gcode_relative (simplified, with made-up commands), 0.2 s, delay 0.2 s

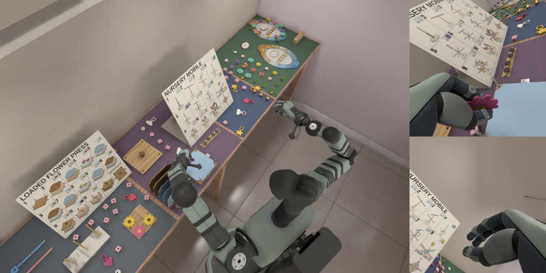R 421 -371 388, 71 0 -71, 71 0 71, 8, tips 12 29 105, 19 50 106, 5 49 105, -8 34 55. L 565 35 127, -6 -28 -96, -85 51 -10, 0, tips 12 -30 104, 20 -41 105, 5 -44 105, -8 -35 50. Base. Camera 29 432 1407, 40 -36 -84, -62 -78 4

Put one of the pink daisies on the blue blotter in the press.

T1 G91 G1 X-0.1 Y-0.7 Z-0.2 A0.0 B0.0 C0.0 S7.9
T2 G91 G1 X-10.2 Y-24.9 Z-20.7 A5.9 B-0.7 C3.6 S0.4
